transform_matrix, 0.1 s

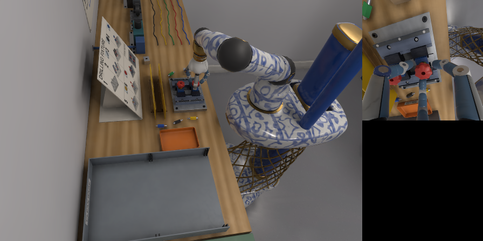R 330 -179 81, 0 0 -100, -69 72 0, 46, tips 0 -31 146, 27 16 146, -27 15 147. Base. Camera 607 651 910, -16 -59 -79, -98 17 7
matrix: -0.724 -0.689 0.003 0.330 -0.689 0.724 0.002 -0.179 -0.003 0.000 -1.000 0.081; gripper: 0.046; thumb: 0.000 -0.031 0.146; index: 0.027 0.016 0.146; middle: -0.027 0.015 0.147
base: 0.000 0.000 0.000

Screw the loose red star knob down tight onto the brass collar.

matrix: -0.332 -0.943 0.001 0.329 -0.943 0.332 0.003 -0.179 -0.003 0.000 -1.000 0.081; gripper: 0.047; thumb: 0.000 -0.031 0.147; middle: -0.026 0.015 0.146
